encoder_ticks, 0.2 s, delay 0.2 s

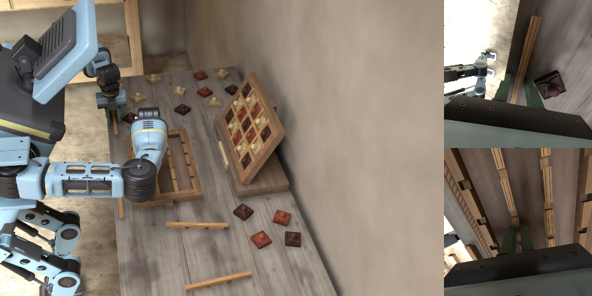R joints 116 15 -93 99 -95 86 -5, 462 -1 28, 0 2 -100, 100 0 0, 11. L joints 105 74 -86 139 -101 85 -24, 342 298 15, -1 -1 -100, 100 2 -1, 30. Torso joints 351. Base. Camera 385 -1309 1238, 18 73 -66, 98 -22 3
3373,2213,993,3172,966,3026,1987,11,3241,2895,1070,3632,900,3020,1775,30,351,0,0,2048

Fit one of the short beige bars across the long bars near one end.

3372,2209,989,3168,964,3027,1987,30,3242,2896,1070,3632,900,3021,1775,0,351,0,0,2048
